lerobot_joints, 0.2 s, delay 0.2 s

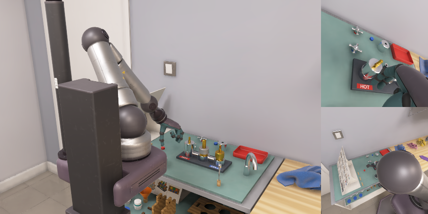R joints -68 46 -48 125 65 0 -3, 455 104 128, 0 -1 -100, 90 -44 0, 68, tips 15 5 124, 23 88 126, 6 88 125, -10 40 66, -22 39 59. Torso joints 737. Base. Camera -607 -609 724, 77 56 -32, 58 -81 -1
{"j1.pos": -67.6, "j2.pos": 46.4, "j3.pos": -48.0, "j4.pos": 125.4, "j5.pos": 64.5, "j6.pos": 0.5, "j7.pos": -2.6, "grip.pos": 71, "thumb_x.pos": 14.7, "thumb_y.pos": 5.3, "thumb_z.pos": 124.4, "index_x.pos": 23.4, "index_y.pos": 88.2, "index_z.pos": 125.6, "middle_x.pos": 6.4, "middle_y.pos": 88.3, "middle_z.pos": 125.4, "ring_x.pos": -9.9, "ring_y.pos": 40.3, "ring_z.pos": 65.9, "little_x.pos": -21.6, "little_y.pos": 38.5, "little_z.pos": 59.4, "t1.pos": 737.1, "forward.pos": 0.0, "left.pos": 0.0, "turn_left.pos": 0.0}

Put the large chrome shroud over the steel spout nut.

{"j1.pos": -51.7, "j2.pos": 44.0, "j3.pos": -21.4, "j4.pos": 130.2, "j5.pos": 52.9, "j6.pos": -20.2, "j7.pos": 4.7, "grip.pos": 71, "thumb_x.pos": 14.8, "thumb_y.pos": 5.0, "thumb_z.pos": 124.3, "index_x.pos": 23.4, "index_y.pos": 88.4, "index_z.pos": 125.6, "middle_x.pos": 6.4, "middle_y.pos": 88.5, "middle_z.pos": 125.5, "ring_x.pos": -10.0, "ring_y.pos": 40.3, "ring_z.pos": 65.5, "little_x.pos": -21.3, "little_y.pos": 38.4, "little_z.pos": 59.3, "t1.pos": 736.6, "forward.pos": 0.0, "left.pos": 0.0, "turn_left.pos": 0.0}
